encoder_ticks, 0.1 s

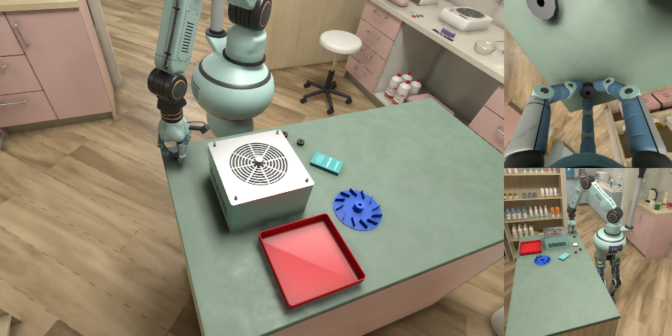R joints 136 46 110 6 27 1, -351 -329 875, -1 0 -100, -79 -61 0, 20, tips 0 -18 146, 16 9 146, -16 9 146. Torso joints 318. Base. Camera -414 -1019 1560, 29 61 -74, 93 -35 7
3593,2569,3299,2117,2358,2057,20,0,-18,146,16,9,146,-16,9,146,318,0,0,2048

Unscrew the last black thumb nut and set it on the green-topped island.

3593,2569,3300,2118,2357,2054,26,0,-22,146,19,10,146,-19,11,146,318,0,0,2048
